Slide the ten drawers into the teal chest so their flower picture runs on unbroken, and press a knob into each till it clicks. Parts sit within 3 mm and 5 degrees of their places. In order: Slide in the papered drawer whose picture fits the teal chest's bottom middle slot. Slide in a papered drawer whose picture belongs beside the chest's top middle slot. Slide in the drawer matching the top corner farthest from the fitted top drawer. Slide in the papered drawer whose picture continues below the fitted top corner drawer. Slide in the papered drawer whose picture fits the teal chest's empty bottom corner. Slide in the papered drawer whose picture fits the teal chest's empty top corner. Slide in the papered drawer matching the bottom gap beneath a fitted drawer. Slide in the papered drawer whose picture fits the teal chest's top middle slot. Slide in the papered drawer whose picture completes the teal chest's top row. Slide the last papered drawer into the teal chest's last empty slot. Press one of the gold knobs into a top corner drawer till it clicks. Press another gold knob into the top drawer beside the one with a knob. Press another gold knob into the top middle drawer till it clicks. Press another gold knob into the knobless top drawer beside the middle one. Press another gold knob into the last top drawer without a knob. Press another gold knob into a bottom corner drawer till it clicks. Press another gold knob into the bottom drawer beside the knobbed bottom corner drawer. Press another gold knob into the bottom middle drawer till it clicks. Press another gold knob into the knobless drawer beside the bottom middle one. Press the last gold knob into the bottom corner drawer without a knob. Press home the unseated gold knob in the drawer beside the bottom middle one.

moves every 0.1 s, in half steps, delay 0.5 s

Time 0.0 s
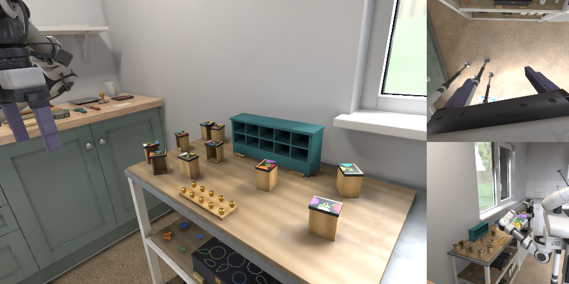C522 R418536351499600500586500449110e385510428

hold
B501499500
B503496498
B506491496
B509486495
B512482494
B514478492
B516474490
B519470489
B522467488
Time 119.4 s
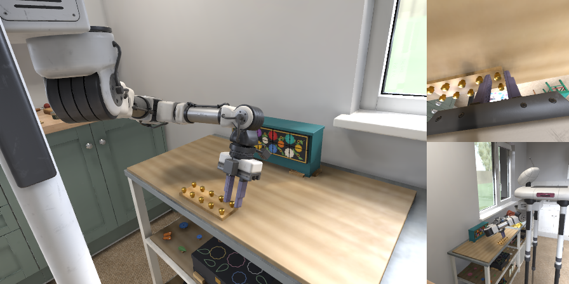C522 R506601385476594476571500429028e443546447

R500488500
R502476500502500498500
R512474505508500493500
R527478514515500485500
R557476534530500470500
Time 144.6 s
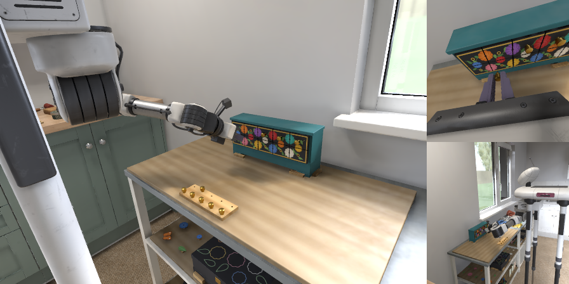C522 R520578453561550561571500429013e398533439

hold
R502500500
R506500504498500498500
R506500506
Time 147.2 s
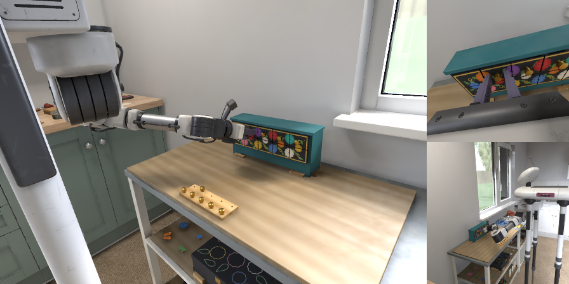C522 R528575457567534566571499429028e401543438

R417564468455500545500e476402506
R420574474448500552500e499390514
R426572473446500556500
R431560467444500556500
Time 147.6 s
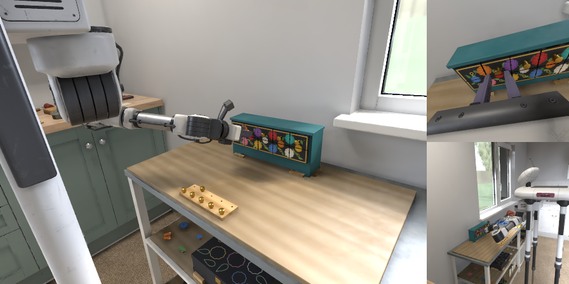C522 R523576453565538565571499429028e399541437

R437548454444500556500
R439534436444500556500e564432525
R443516410444500556500e566454525
R450498387446500554500e568480525
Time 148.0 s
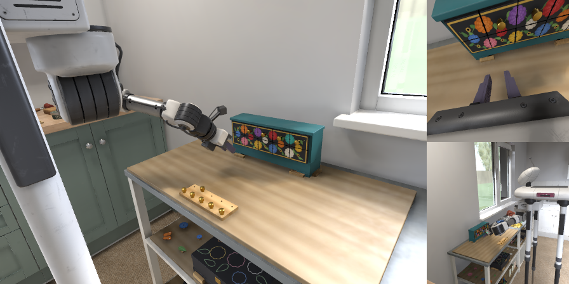C522 R506590447546575546571499430028e394523438

R463484374453500546500e564496523
R473476380464500535500e559504518
R483484409476500524500e543508515
R492494444483500515500
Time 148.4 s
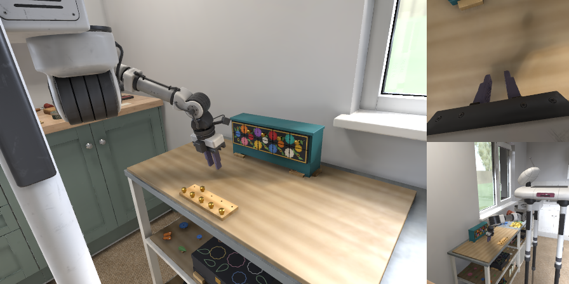C522 R491599432505600506571500430028e407503444

R498500474491500509500
hold
hold
hold
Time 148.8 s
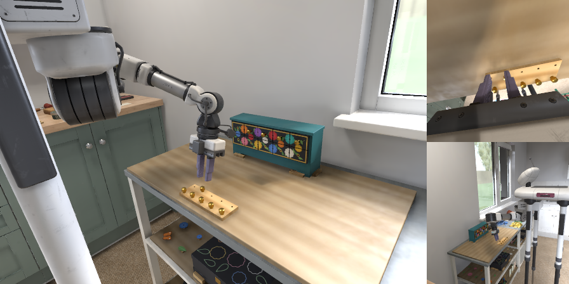C522 R485595409479596480571500430028e418503448

R500512500
R500524500
R502526500
R502520500
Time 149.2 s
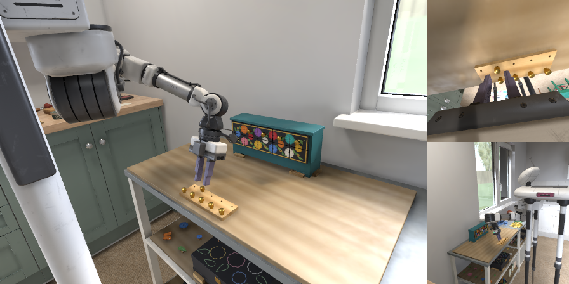C522 R484595406476594476571500430028e421504449

R500512500
R500506500500500500472
hold
hold
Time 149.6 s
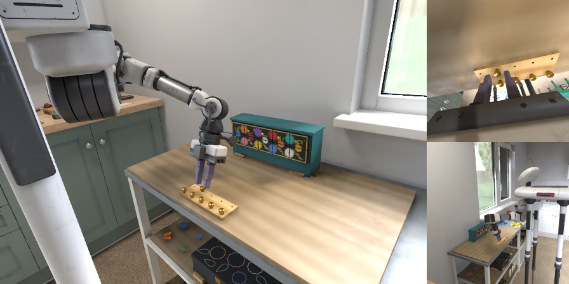C522 R485599406476594476571500430028e422507449

hold
hold
hold
R500498500
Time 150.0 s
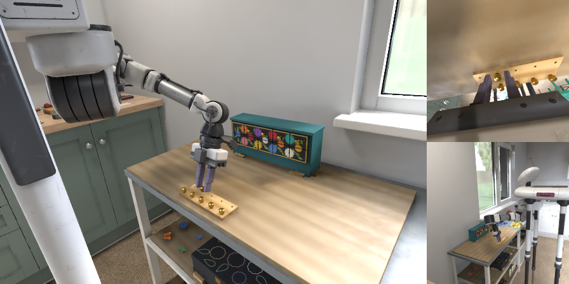C522 R485601406476594476571500430028e422508449

R500488500
R500478502500500498500
R505476510508500493500
R512480521515500485500
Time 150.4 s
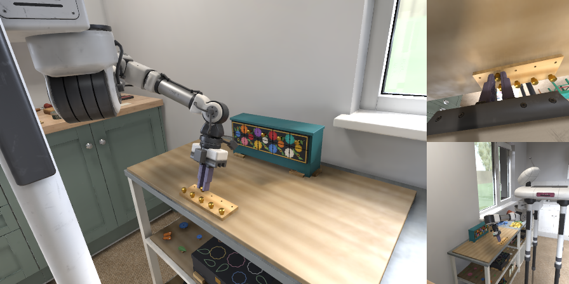C522 R485601406476594476571500430013e422508449

R528482552530500470500
R544482583543500457500e448464480
R554478602552500448500e444472476
R556476606554500446500e438494476
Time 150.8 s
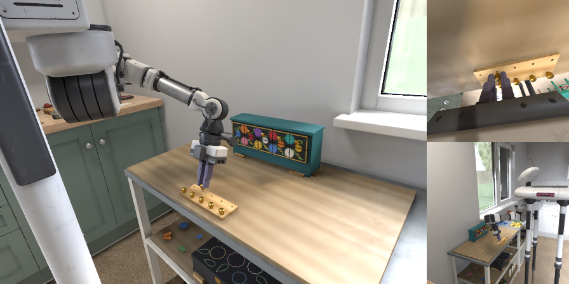C522 R485598406477594476571500430013e421507449

R556470606556502444500e434524475
R556466606556502444500e432554475
R554462606556500444500e434578475
R552456605556500444500
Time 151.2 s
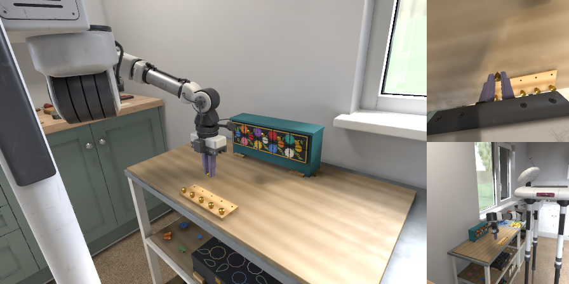C522 R492594419501600501571500430013e414501446

R545450601554500444500
R539448593550498448500e453622459
R527460566539498461500
R517476537526500476500
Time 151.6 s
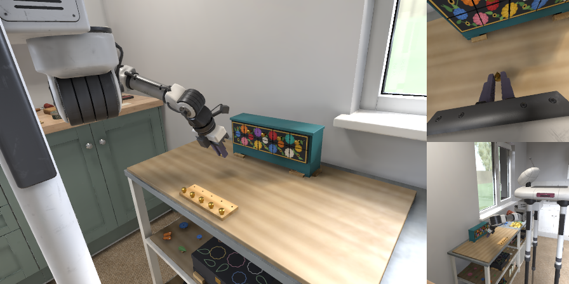C522 R503587442539584538570500429013e401504441

R507490518513500487500
hold
hold
hold
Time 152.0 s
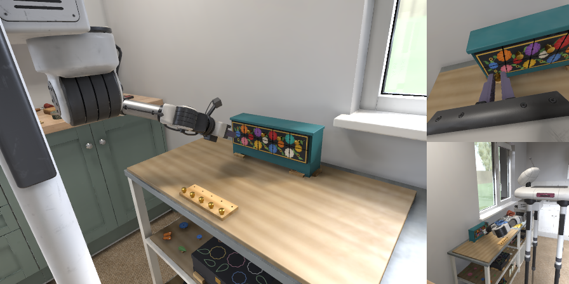C522 R513577462563545563571499429013e389526434

R502500502500500500500
R504498504
R504498506500500498500
R504500506
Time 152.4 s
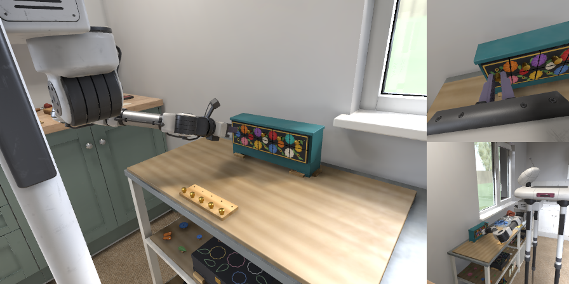C522 R514575465566534566571500429013e387536431

R502500506
R504500504
R506500506
R507500508
R507500508
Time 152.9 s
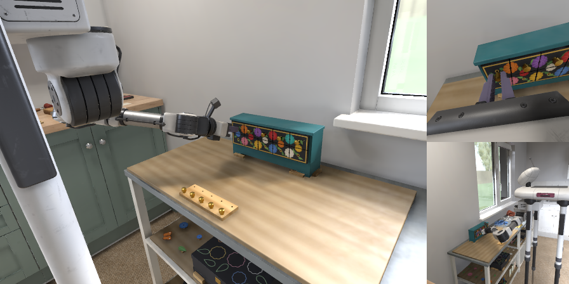C522 R515575466567534566571499429013e387537431

R509500507
R507500508
R507500508500500500500
hold
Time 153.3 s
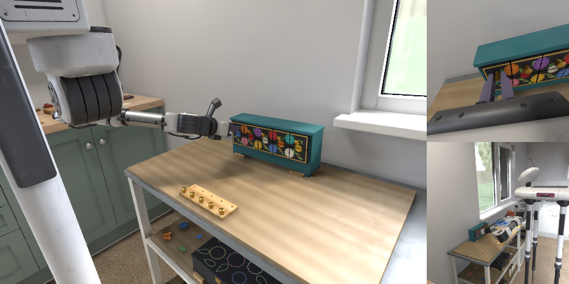C522 R516575467567534566571499429013e388537431

hold
R502500504
R500500500502500500515
hold
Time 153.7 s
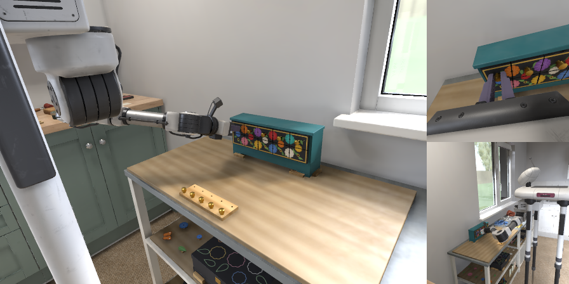C522 R517575468567534566571499429013e389537432

hold
hold
hold
hold
R498500498e498490502
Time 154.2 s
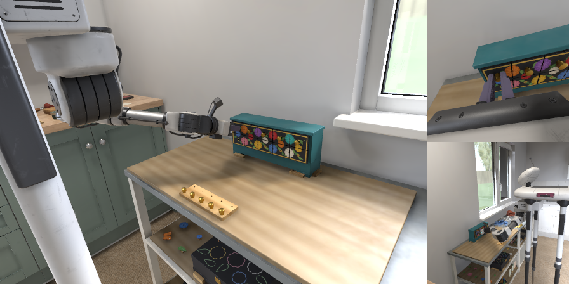C522 R516575468567534566571499429013e389537432

R487500487498500502500
R472504472492500505500
R448518454479500520500
R429536439464500535500e480384503
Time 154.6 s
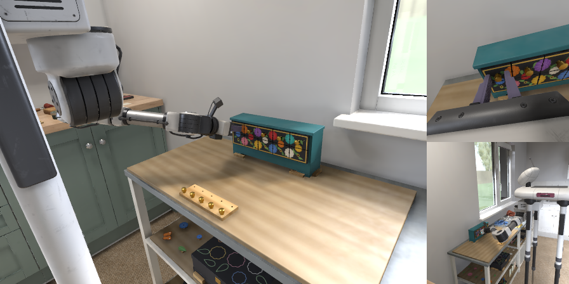C522 R517575468567534567571499429028e389537432

R423552433455500545500
R425562435450500552500
R429562433446500554500e558346524
R431554431446500556500e566376521
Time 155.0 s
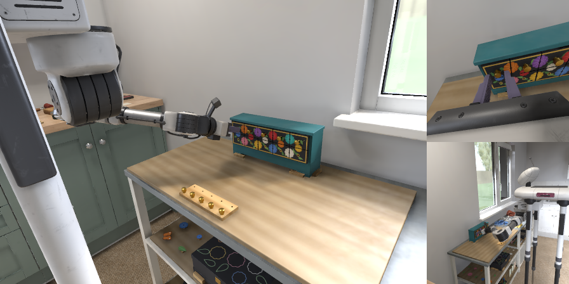C522 R512576464565539565571498430028e385530431

R432544425446500556500e557426518
R436536414444500554500e548478521
R436524396444500554500e546494525
R437512382446502552500e552498526
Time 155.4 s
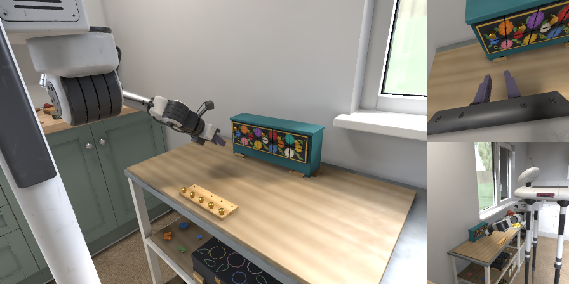C522 R498585452550571550571499430028e386509433

R445496380455502545500e550498524
R456488389463500537500e546504521
R470494418474500526500
R485502453483500517500
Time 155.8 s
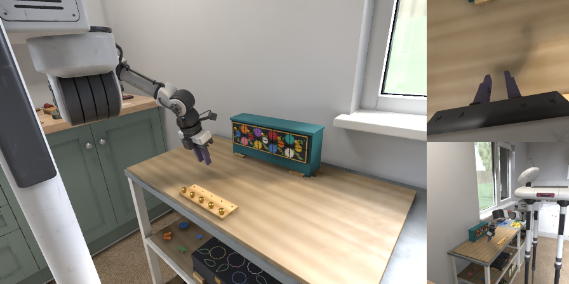C522 R484595436516597516572500430028e397492437

R494504478491500509500
hold
hold
hold
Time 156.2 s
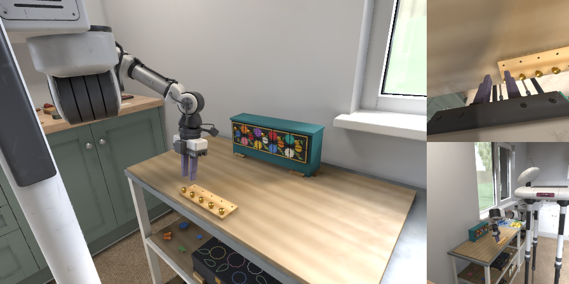C522 R472595410481596481571500430028e408492442

R500512500
R500522500
R502524500
R502520500
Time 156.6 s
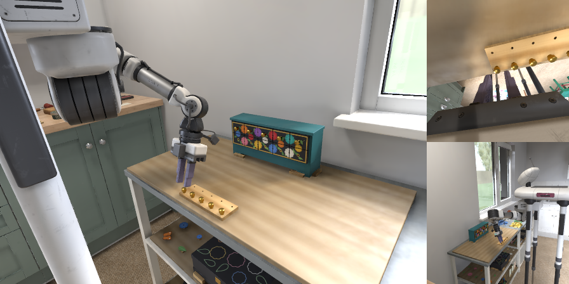C522 R470595406476594476571500430028e410494443

R500514502
R500508500500500500472
R500502500
hold
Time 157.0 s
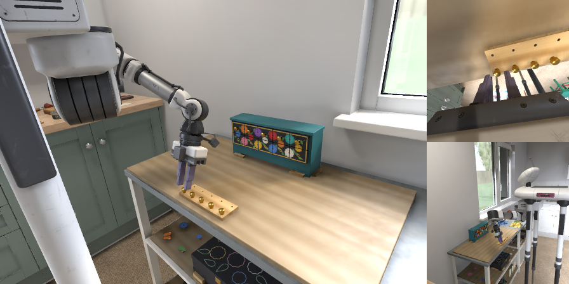C522 R470599406476594476571500430028e411497444

hold
hold
hold
R500498500
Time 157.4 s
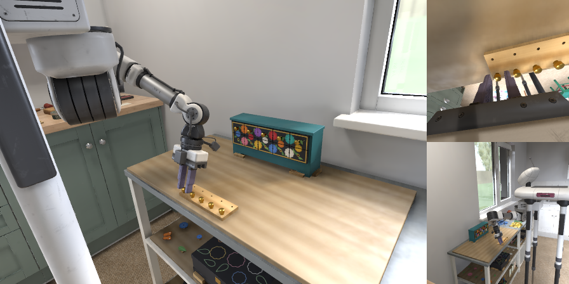C522 R470601406476594476571500430028e412498445

R500488500
R500478502
R503474514506500494500
R512474533515500485500
R529480574530500470500
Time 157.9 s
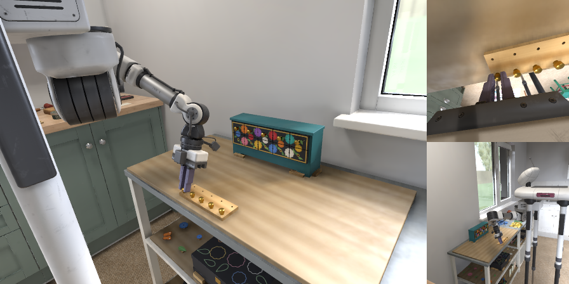C522 R470601406476594476571500430013e412498445

R546486611543500457500e429500465
R557494628552500448500e421530466
R566500630556500444500
R569502621558500444500
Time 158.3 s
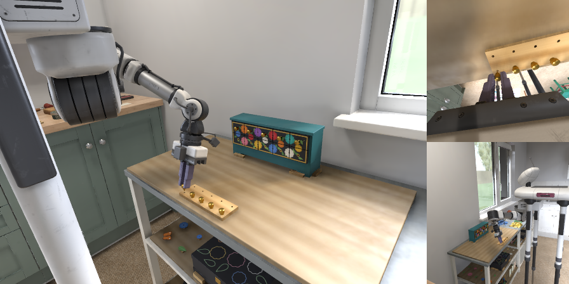C522 R471597407478595477571500430013e410495443

R572500611556500444500
R576496601556500444500
R577490593556500446500e463662465
R584480576556500446500e483674457
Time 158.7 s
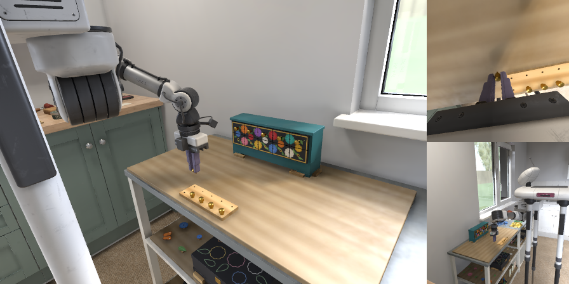C522 R481594431510599510571500430013e393498436

R587470560552500448500
R571470537539500461500
R547478519526500474500
R525488506513500487500
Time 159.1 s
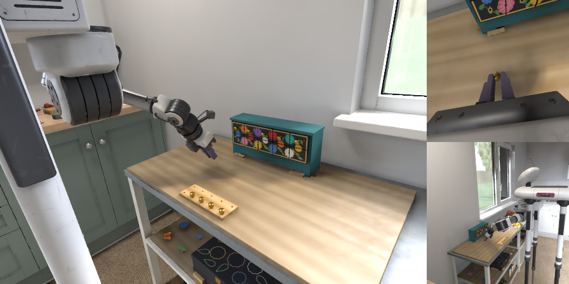C522 R496594454546576546571500429013e383524430

R508496501
R502500500502500498500
hold
R500500500500500500500
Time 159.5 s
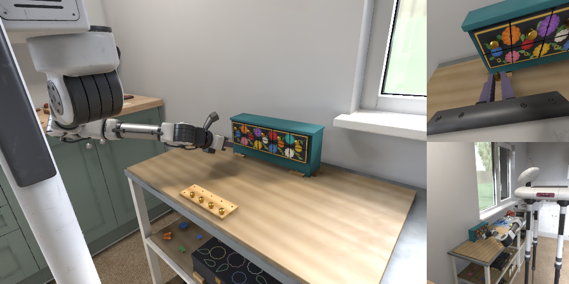C522 R511589465564542564571500429013e385548424

hold
hold
hold
R502500502
